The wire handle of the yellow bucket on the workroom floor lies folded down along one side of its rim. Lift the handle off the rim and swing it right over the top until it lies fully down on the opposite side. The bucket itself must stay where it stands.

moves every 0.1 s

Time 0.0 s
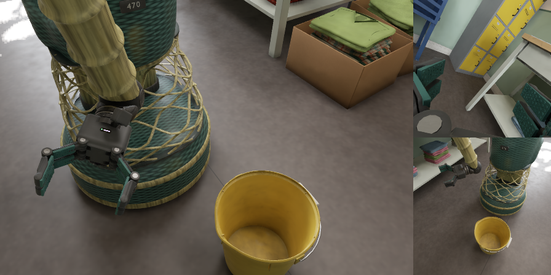C546 R449611321488507401406467509112e450493339

R500500500500500500460
R509504506502500500460
R523509515504500501460
R534514522506499502464
R539517526508499503500e522510509
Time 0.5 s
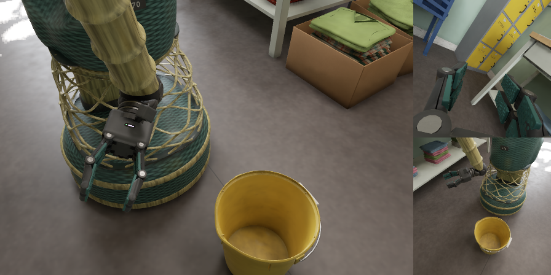C546 R460615328488514402407465506058e454495340

R540518527508500502500e523510509
R542517527508499502500
R541518526508499502500
R541519527508499502500
R542519527507499502500
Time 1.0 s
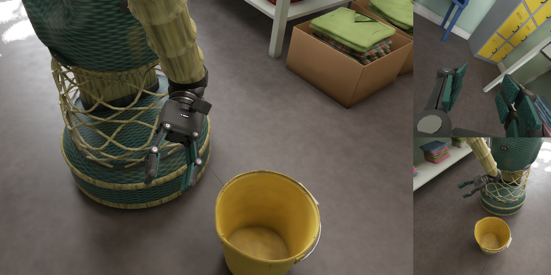C546 R484625343488528405408460500058e466503344

R541518527507499502500
R541518527508499502500e521515511
R541519526508499502500
R542519526508499502500
R541520526508499502500
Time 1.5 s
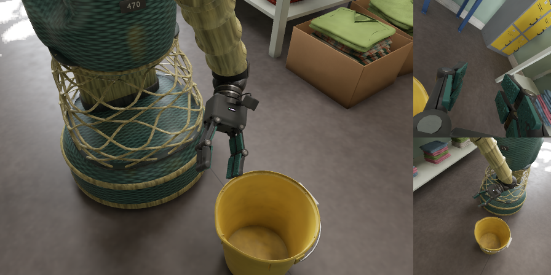C546 R507636358487541410410457494058e479513350

R541520526508499502500
R540520526508499502500
R540520526508499502500
R541521526508499502500
R541522526509499501500
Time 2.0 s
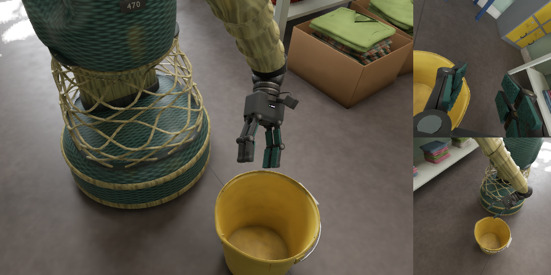C546 R530647373485554417412454486058e489526356

R540522526509498501500e514528508
R540522525509498502500e509541499
R540524524509499502500e508543499
R539526523510499502500
R539526524510499503500
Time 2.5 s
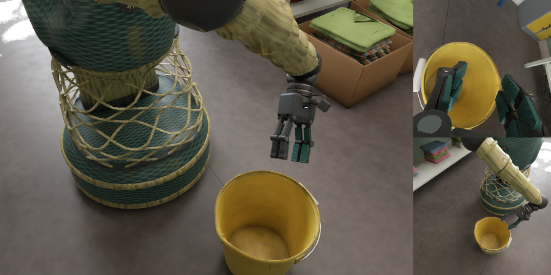C546 R552660387483567428414454477058e496545359

R538528522511499503500
R537529521512498502500
R533531518514498502500e500552500
R530535514516498504500
R521536506516499504500e493545497
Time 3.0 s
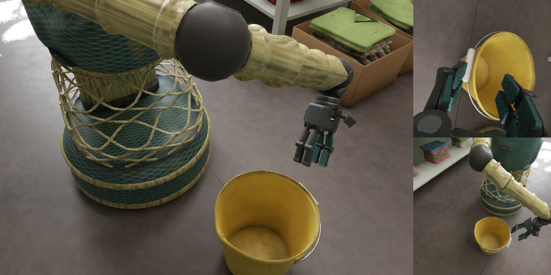C546 R571678397478582447418455463058e500569364

R510528501514499503500e488540491
R502520496510499501500e486531487
R499510496504499500500e492515492
R499502499
hold
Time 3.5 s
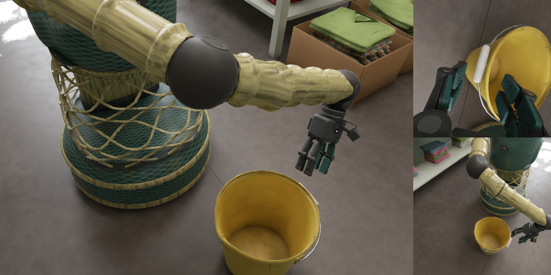C546 R572685397477587457420458458058e496581361

hold
hold
R497509493
R493520487
R490527483
R490529482
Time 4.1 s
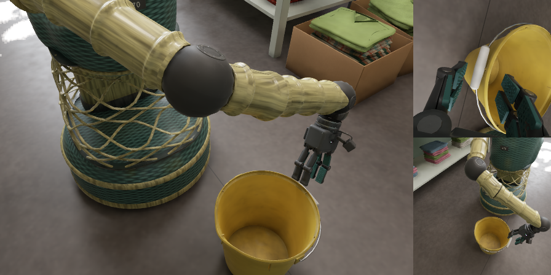C546 R569692392477587457420458458058e493585359

R491530483
R492529485
R494522490
R496514493
R497501495
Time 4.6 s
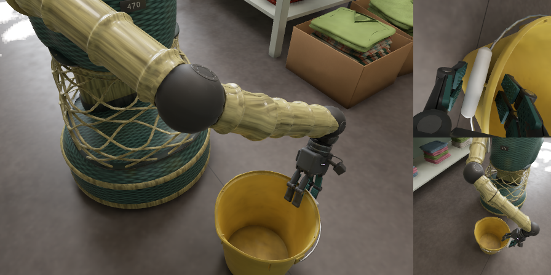C546 R566706385477587457420458458058e490592358

R498490498
R500484500
R500483500
R499481500
R498477499
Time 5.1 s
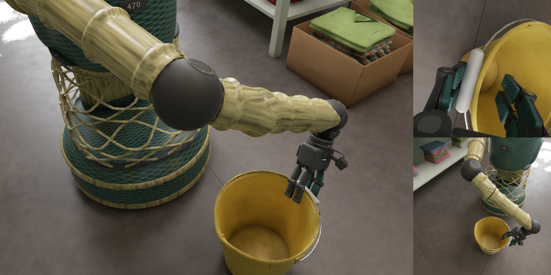C546 R565698384477587457420458458058e489587354

R497469498
R494464496
R489462493
R485462492
R482466491
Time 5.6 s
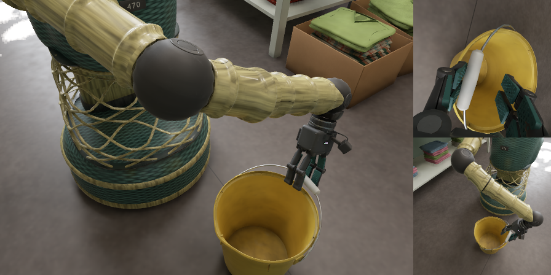C546 R560678381478587457420459457058e485573346

R483473491
R490485494
R496495498
hold
R500500500
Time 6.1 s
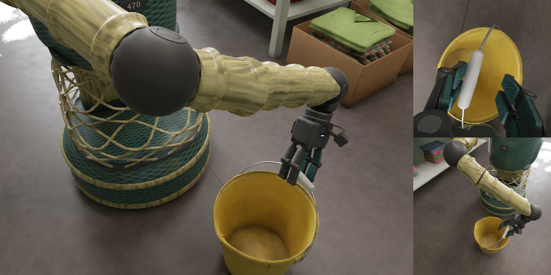C546 R555671379478587457420458457058e481567341

R499500500501500500465
R494496497502500497500
R488493493503500493500
R479491488506501489500
R472490486508500486500e446496459
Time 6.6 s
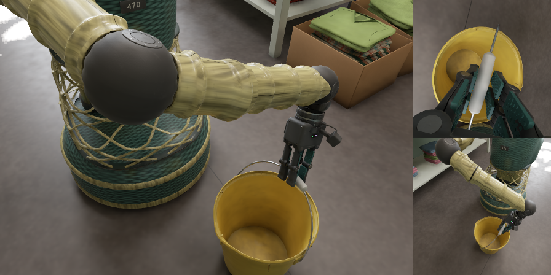C546 R550668376486591461416469456023e471564332

R468492483509500484500e436498457
R466496483510500484500
R467500483510500484500
R467503483509500483500
R468507483509500483500
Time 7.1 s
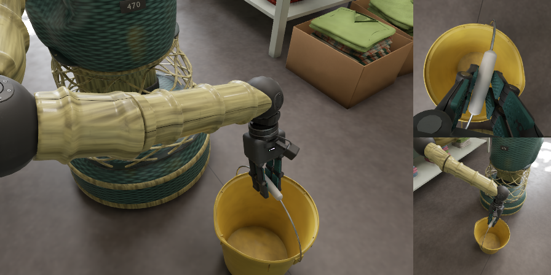C546 R532666367517596477412505453023e433565312

R469511484510500484500
R471515485510500484500
R472517486509500484500
R477517489508500486500
R483515492506500488500
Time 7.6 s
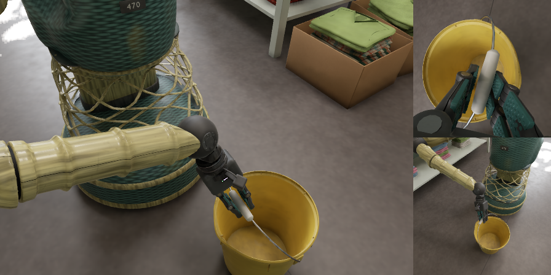C546 R517674359545589493418538457023e394578307

R491509495503500493500
hold
hold
hold
R495509496500500500535
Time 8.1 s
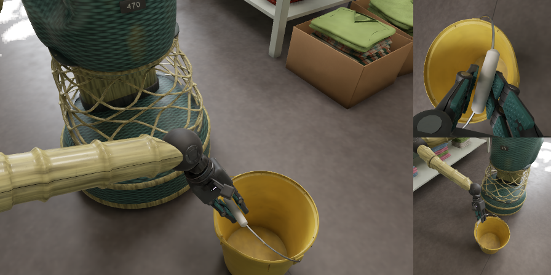C546 R514676357550586495421544458023e387581307

R490519492
R489526490
R490527492
R493525494
R495523497
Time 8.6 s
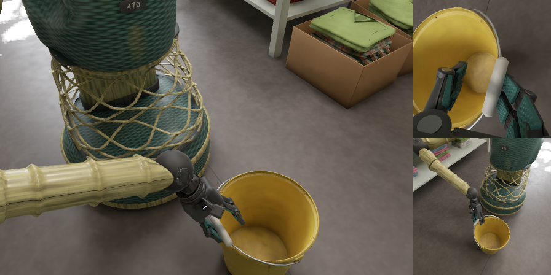C546 R509690353550586496421544458059e382587309

R497518498
R498515499
R499514500
R498513500
R498513500
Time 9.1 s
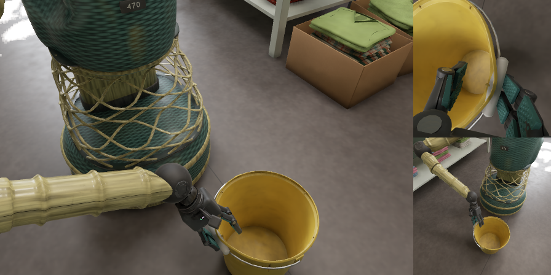C546 R508699352550586495421544458058e382593310

R498511499
R499506499
hold
R500500500
hold
R499499500500500500540
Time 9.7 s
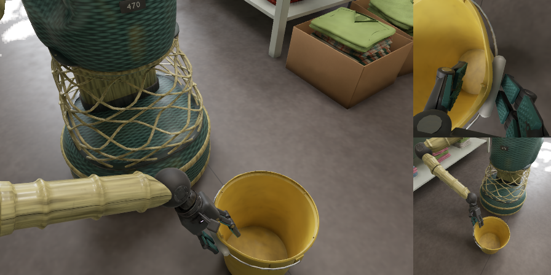C546 R507702352550586495421544458058e382595311

R496494500500500500540
R492487501500500500540
R487477501500500501529
R484469501499500502500
R484464503497500505500e492474495
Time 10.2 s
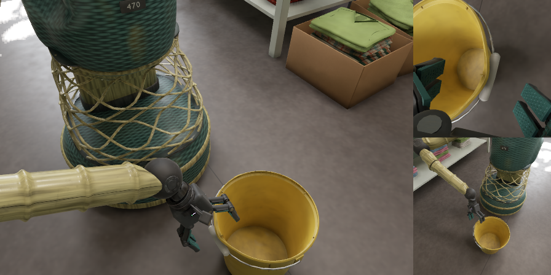C546 R502692352549587495420543458112e376588310

R486462505495500509500e504469493
R489463508494500513500e519467492
R493465510494500514500e527467492
R498470512495500510500e528474495
R501476513496500507500
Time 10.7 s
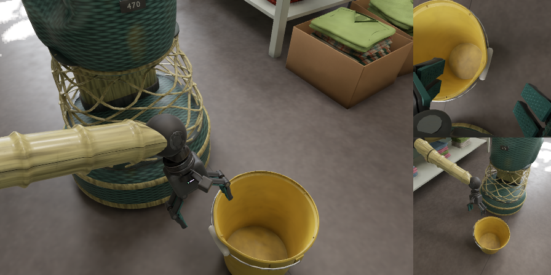C546 R497674356533593487414524455112e384572306

R501486508
hold
hold
hold
hold
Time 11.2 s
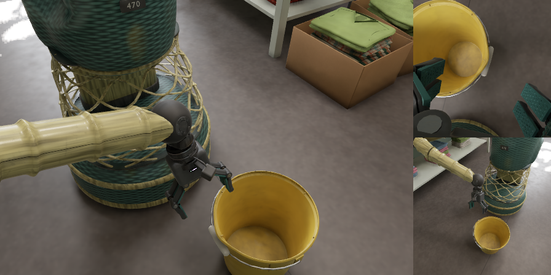C546 R497669359529594484413519454112e388569306

hold
hold
hold
hold
hold
